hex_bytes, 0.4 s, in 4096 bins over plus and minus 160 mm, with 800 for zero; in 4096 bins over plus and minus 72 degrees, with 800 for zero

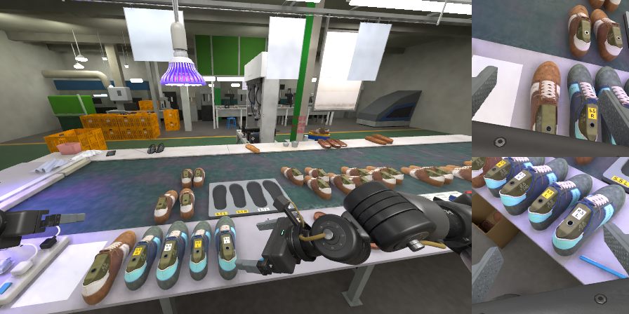R 42 361 299, -67 59 45, 51 -8 86, 110. L -476 312 329, -4 62 78, 99 -5 10, 110. Base. Head 5 22. Camera 585, 0 37 93, 100 0 0

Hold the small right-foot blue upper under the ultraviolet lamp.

8057F68048008008000007F87E67EF8008008000008EC814918800800
